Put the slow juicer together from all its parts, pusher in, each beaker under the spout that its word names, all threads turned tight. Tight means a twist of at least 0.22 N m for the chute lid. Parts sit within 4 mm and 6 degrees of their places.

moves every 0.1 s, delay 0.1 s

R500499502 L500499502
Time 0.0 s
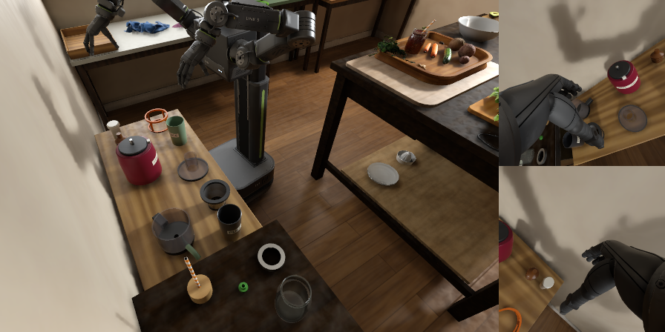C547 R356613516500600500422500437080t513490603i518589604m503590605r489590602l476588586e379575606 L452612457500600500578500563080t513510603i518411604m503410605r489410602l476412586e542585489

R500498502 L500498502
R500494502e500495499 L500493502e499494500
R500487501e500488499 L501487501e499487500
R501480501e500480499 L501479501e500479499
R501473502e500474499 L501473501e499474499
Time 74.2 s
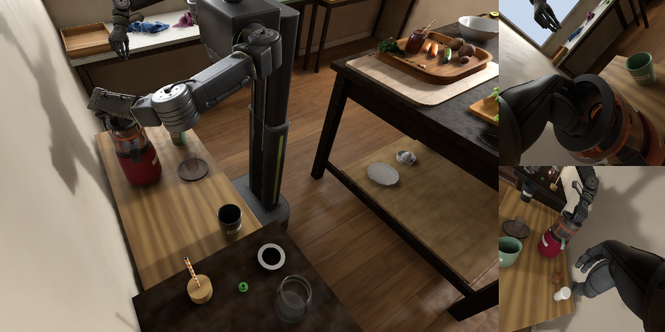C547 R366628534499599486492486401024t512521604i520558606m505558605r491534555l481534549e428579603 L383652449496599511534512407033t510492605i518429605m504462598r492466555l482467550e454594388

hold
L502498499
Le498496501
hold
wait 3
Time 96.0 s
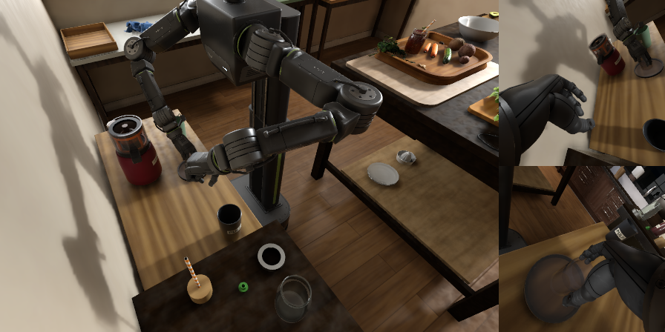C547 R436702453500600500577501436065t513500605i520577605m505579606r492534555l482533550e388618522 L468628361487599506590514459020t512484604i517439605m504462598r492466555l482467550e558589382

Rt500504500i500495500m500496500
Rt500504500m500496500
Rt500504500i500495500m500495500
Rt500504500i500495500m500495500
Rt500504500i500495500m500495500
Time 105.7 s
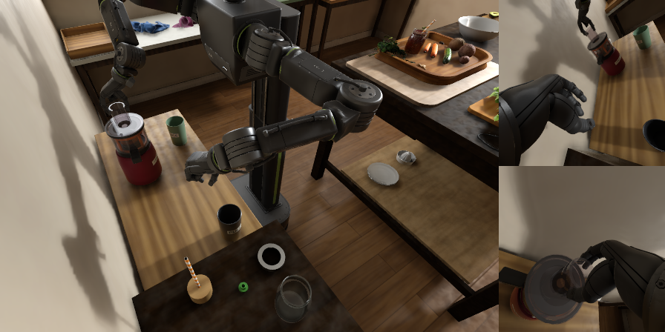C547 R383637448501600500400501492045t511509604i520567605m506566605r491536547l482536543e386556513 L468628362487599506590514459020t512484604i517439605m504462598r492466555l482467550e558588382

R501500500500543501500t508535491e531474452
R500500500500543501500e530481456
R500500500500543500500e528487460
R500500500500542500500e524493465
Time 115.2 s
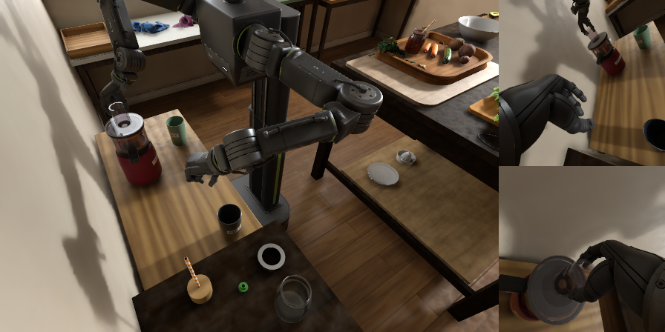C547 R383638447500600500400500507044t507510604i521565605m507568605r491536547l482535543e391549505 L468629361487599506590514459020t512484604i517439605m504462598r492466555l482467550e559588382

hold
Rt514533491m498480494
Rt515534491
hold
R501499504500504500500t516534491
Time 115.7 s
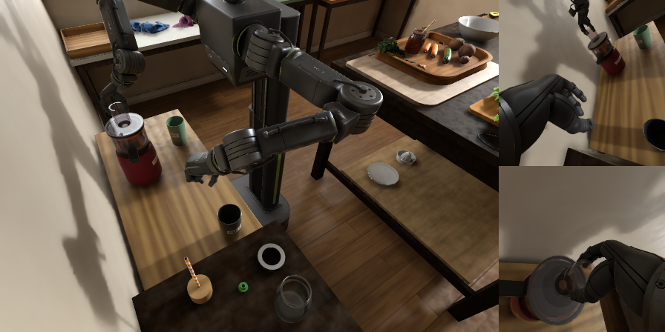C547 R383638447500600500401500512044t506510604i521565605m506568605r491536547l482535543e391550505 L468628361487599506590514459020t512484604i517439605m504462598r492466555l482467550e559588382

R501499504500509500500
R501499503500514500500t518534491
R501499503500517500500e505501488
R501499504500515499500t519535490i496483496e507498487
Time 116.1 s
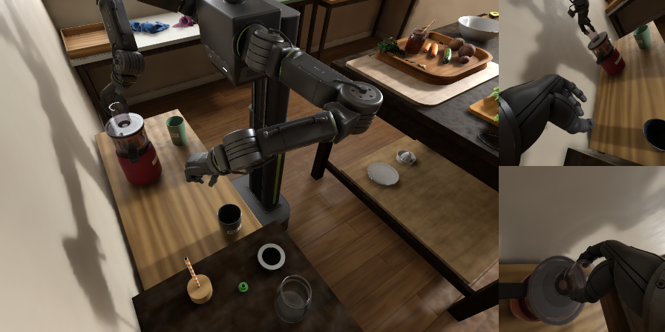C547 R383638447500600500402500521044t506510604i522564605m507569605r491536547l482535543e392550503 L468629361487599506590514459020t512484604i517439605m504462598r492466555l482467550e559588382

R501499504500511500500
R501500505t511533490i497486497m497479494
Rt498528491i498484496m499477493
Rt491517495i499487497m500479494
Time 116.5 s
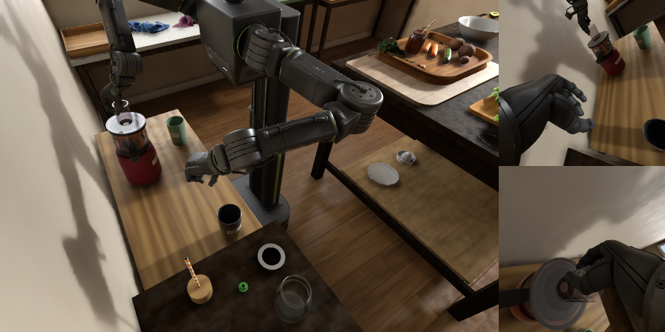C547 R383637448499600500405499530009t528534599i518552603m504559603r491536547l482535543e393549501 L468628361487599506590514459020t512484604i517439605m504462598r492466555l482467550e559588382

Rt489514496m501483496
Rt491512496i500492498m500484496
R503502503499501499500t492513495i500492498m500483495
R503502503499508499500t493513494m500482493e507497491
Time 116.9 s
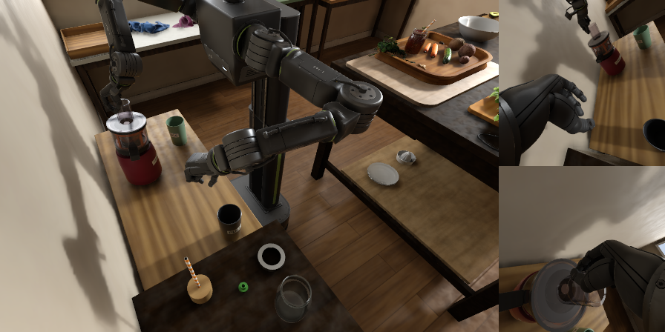C547 R383637447499600501405499531001t523538599i518545602m505557605r491536547l482535543e393549500 L468629361487599506590514459020t512484604i517439605m504462598r492466555l482467550e559588382

R502502504499517499500t494514493i499492497m500480493e510497486
R503502503499523499500e512498481
R503502503499526499500t494514494i499492497m498481493e514498480
R504502503499527499500i499491496m497483493e514499479
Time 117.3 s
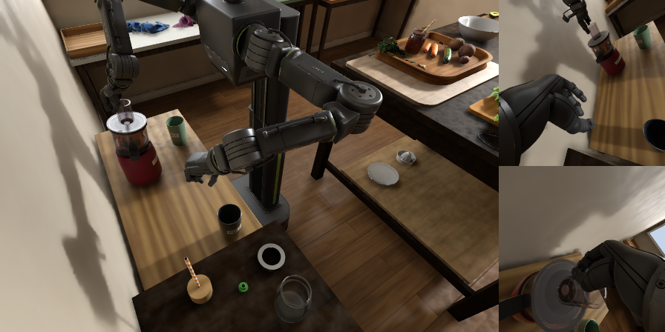C547 R382637447499600500413499549000t521541598i519546603m507550603r491536547l482535543e397547496 L467628361487599506590514459020t512484604i517439605m504462598r492466555l482467550e559588382

R505502503499526499500t495513494i498488495m497485494e513501481
R505502502499520499500
Rr500501500
Rm499491496
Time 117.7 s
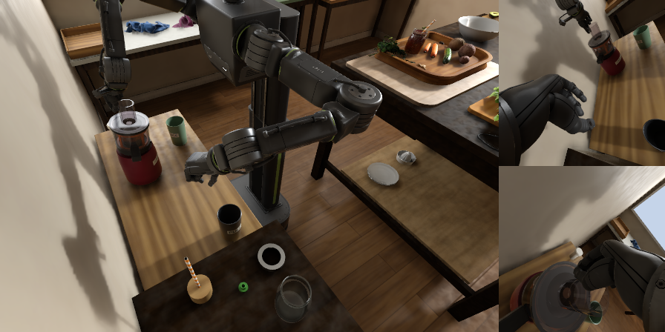C547 R382637448500600500427500568000t519542599i517547604m505544602r491536547l482535543e400547492 L468628361487599506590514459020t512484604i517439605m504462598r492466555l482467550e559589382

hold
hold
hold
R502499501500500500500m498491496
hold
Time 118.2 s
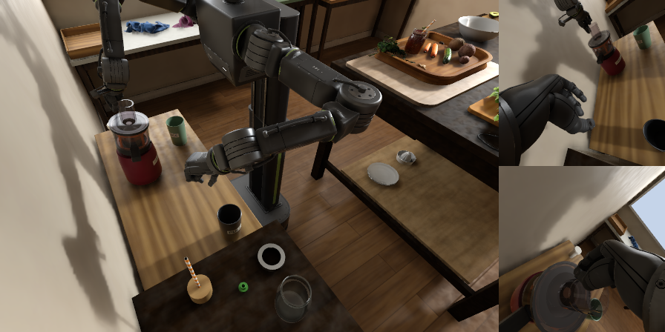C547 R382637448500600500428500569000t519542599i517547604m506545602r491536547l482535543e400547491 L468628361487599506590514459020t512484604i517439605m504462598r492466555l482467550e559589382

Rt497511493i500488495
R503500502t497510493
hold
Rt496504496i499491497m500492496r500501498l500501499
Rt495496500i500496499m500496498
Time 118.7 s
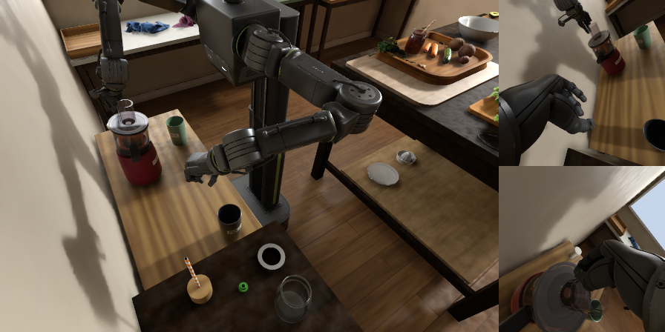C547 R381637447499600500428500569000t519542598i518547604m505546603r491536547l482535543e400547491 L468628361487599506590514459020t512484604i517439605m504462598r492466555l482467550e559589382

R504500502t494488503i501501501m499500500l500501498
Rt495486504i501504502m499501500l500499500
Rt497497501i500499500m499496498r500499502l501499502
R503501503t499511495i499492496m499489495r500499503
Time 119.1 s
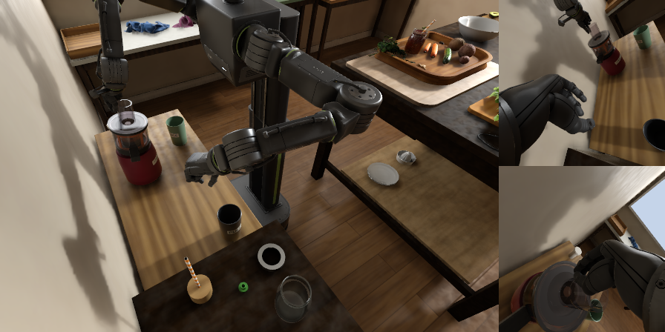C547 R381637447499600500428500569003t516533600i519549606m506550605r491537546l481536541e400547491 L468629361487599506590514459020t512484604i517439605m504462598r492466555l482467550e559589382

R501501502t500520490i498486493m499485492r500499502
R498500501t500518492
R496500500r500500499
R494500499i498489495m496488494l500500499
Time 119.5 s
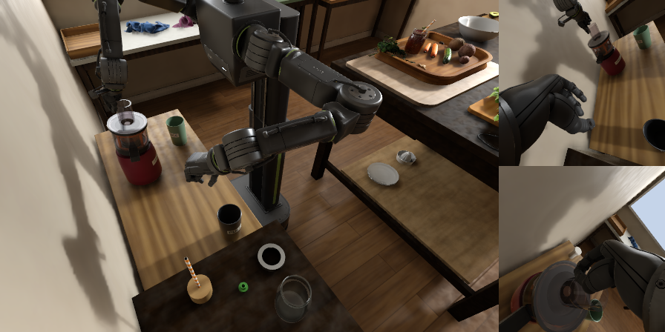C547 R381637447500600500428500569000t516541598i518545604m508547603r492536548l482535543e400548491 L468628361487599506590514459020t512484604i517439605m504462598r492466555l482467550e559589382

R493500499t500514494i498488495m496488495
R492500498i499487495m497489495
R492499498i500486494
R494499498t502513493
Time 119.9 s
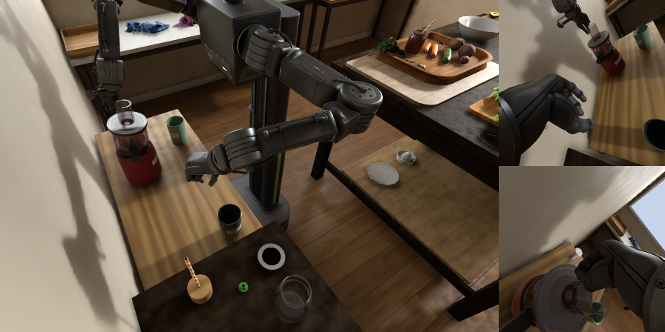C547 R378637447500600500428500569000t514543598i519546605m502539602r492536547l482535543e399549491 L468628361487599506590514459020t512484604i517439605m504462598r492466555l482467550e559589382

R493499498m501497498
R493499499m501497498
R494499499t503510494
hold
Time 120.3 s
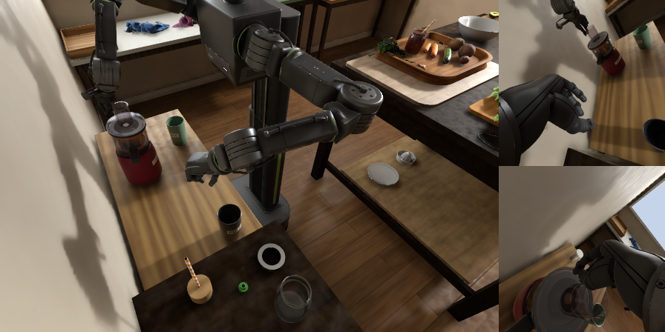C547 R376637446500600500428500569000t513546597i520543604m503538601r492536547l482535543e398550491 L468628361487599506590514459020t512484604i517439605m504462598r492466555l482467550e559589382

R499499501t502503499i498493497m502500500r500501498l500501499
Rt501494502i499498499m502503501
Rt499489506i501500502m502509504r500498509l501498508
Rt498489506l501497508
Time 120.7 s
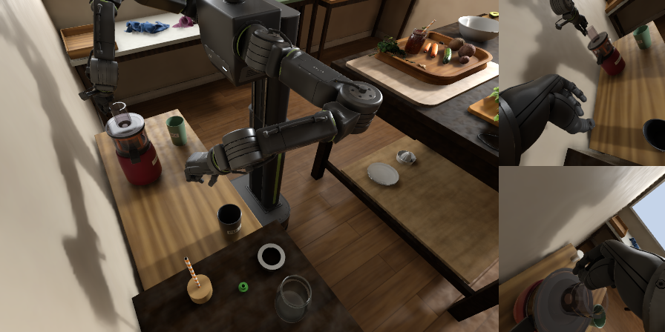C547 R375637445500600500428500569000t514545598i520544604m505540602r492537546l481536542e398550491 L468628361487599506590514459020t512484604i517439605m504462598r492466555l482467550e559589382

Rt498489505
Rt498492503m500504502
R501493502500497500500t498482503i499507500m500507501
R501482502500493500500t499475502i500513501m500511500
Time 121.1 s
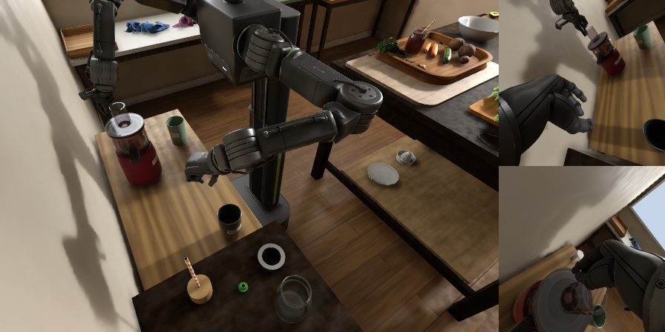C547 R375637445500600500428500569000t513538602i521544606m505547605r492534556l482533550e398550491 L468628361487599506590514459020t512484604i517439605m504462598r492466555l482467550e559589382

R502473502500487500500t499469501i500519501m500515500
R502471502500482500500t500469498i500518499m500517500
R503476503500478500500t499469496i499517499m500518500
R504484503500476500500t500483499i499519499m500518500
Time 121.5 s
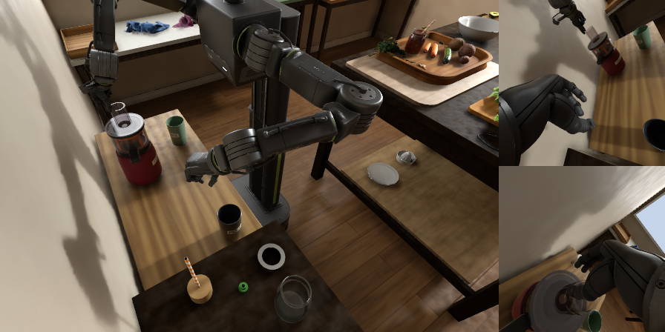C547 R375630445500600500419500558047t513504604i521563606m505564605r492534556l482533550e399544496 L468628361487599506590514459020t512484604i517439605m504462598r492466555l482467550e559589382

R504490503500475500500t500496501i499516499m500515500e501486516
R505495502500475500500t500504502e500488515
R505497503500475500500t500505502
R506499503500474500500i500501500e491498519
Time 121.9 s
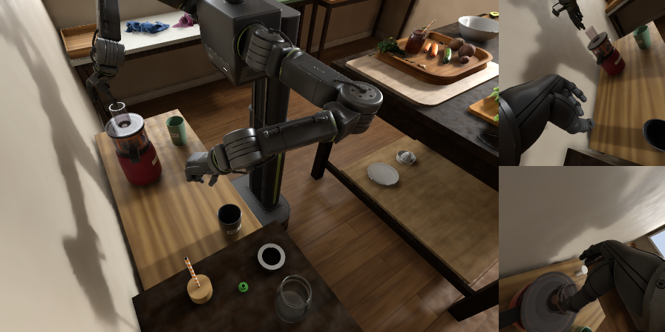C547 R377626446500600500406500534073t513495604i520581605m505581605r492534556l482533550e399540501 L468628361487599506590514459020t512484604i517439605m504462598r492466555l482467550e558589382

R505499504500474500500e487502523
R505499504500474500500
R505500504499475500500
R506499503499475500500
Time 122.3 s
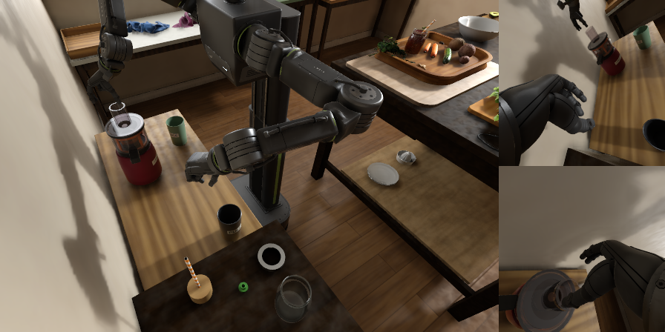C547 R378626446500600500400500507072t513497605i520582605m505582605r492534556l482533550e395540509 L468628361487599506590514459020t512484604i517439605m504462598r492466555l482467550e558588382

R506499503499475500500e487507525
R506499503500474500500e484512527
R505500503500474500500e480519530
R504499504500474500500e484517529
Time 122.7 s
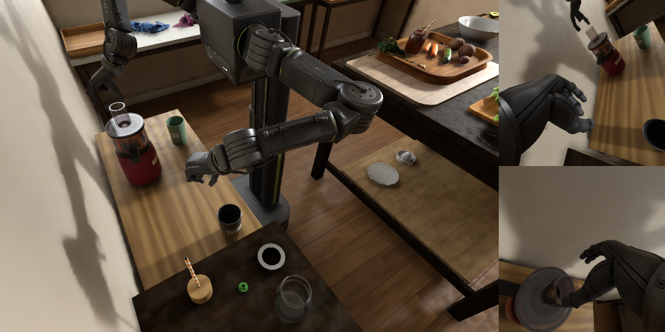C547 R380626447500600500402500479072t513497605i520582605m505582605r492534556l482533550e391542517 L468628361487599506590514459020t512484604i517439605m504462598r492466555l482467550e558588382

R504500504500475500500
R505499503500475500500e488515527
R506499503500475500500e488516526
R506500503500475500500
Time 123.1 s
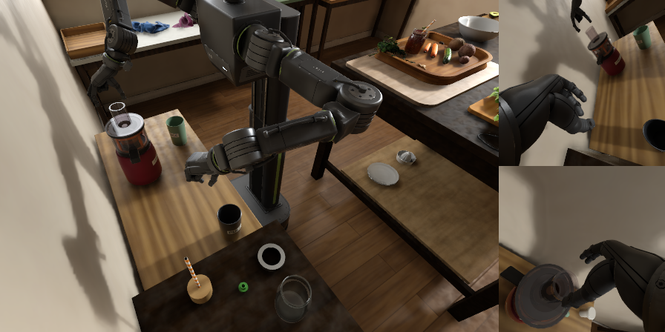C547 R381626447500600500412500453072t513497605i520582605m505582605r492534556l482533550e387547526 L468628361487599506590514459020t512484604i517439605m504462598r492466555l482467550e558589382

R505501504499475500500
R505505504499474500500
R504510504500476499500
R503517503500480500500e492521512
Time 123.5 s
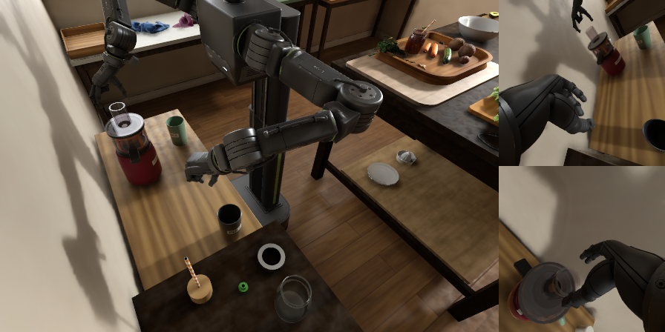C547 R383627448499600500428500430072t513497605i520582605m505582605r492534556l482533550e385551532 L468628361487599506590514459020t512484604i517439605m504462598r492466555l482467550e558588382

R502524502500485500500e490526508
R501527501499489500500
R500524501500492500500
hold
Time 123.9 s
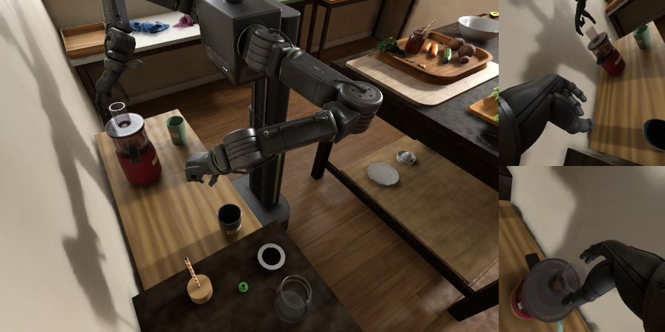C547 R383634448500600500441500419072t513497605i520582605m505582605r492534556l482533550e383558534 L468628361487599506590514459020t512484604i517439605m504462598r492466555l482467550e558589382

R501507502500498500500
hold
hold
hold
